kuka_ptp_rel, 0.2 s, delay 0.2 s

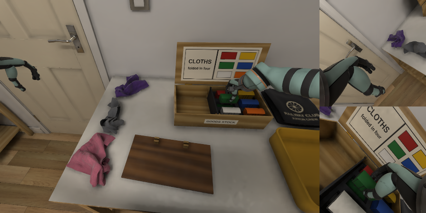R joints 94 56 -102 73 -114 41 -143, 674 -255 102, 0 0 -100, 100 7 0, 27, tips 12 19 104, 18 59 105, 3 58 106. L joints 58 98 -48 85 117 -63 18, 540 509 242, 0 0 -100, -100 7 0, 50, tips 13 -8 105, 18 -70 106, 4 -70 105. Torso joints 221. Base. Head 5 38. Camera 159 9 563, 68 7 -73, 9 -100 -1

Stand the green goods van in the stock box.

R: PTP_REL {A1 -0.03, A2 -0.05, A3 0.06, A4 -0.15, A5 0.39, A6 -0.09, A7 -0.58}
R: GRIP(12.5)
